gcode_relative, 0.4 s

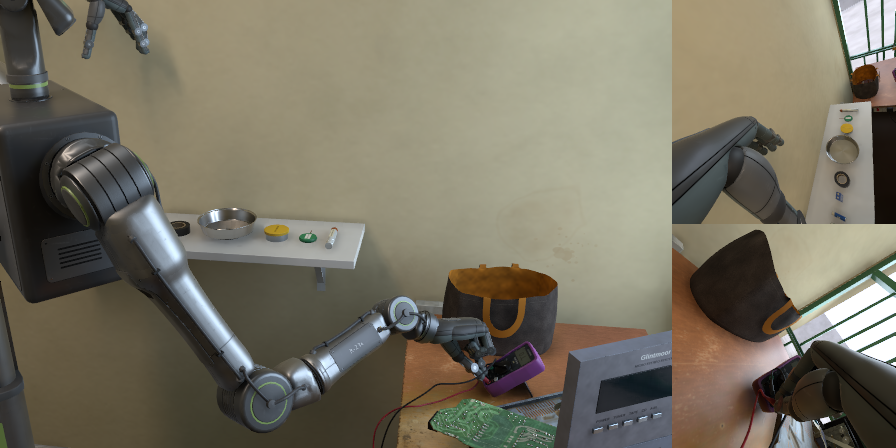R 744 -447 61, 30 -42 -85, 93 -5 35, 0, tips 15 48 149, 20 60 149, 7 53 80, -12 50 71, -26 48 65. L 337 368 661, 0 0 -100, -100 0 0, 114, tips 18 13 147, 25 -124 148, 5 -124 149, -15 -125 145, -33 -123 122. Camera -230 -1247 889, 55 74 -38, 80 -60 0

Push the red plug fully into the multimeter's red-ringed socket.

T1 G91 G1 X2.3 Y-2.5 Z-0.4
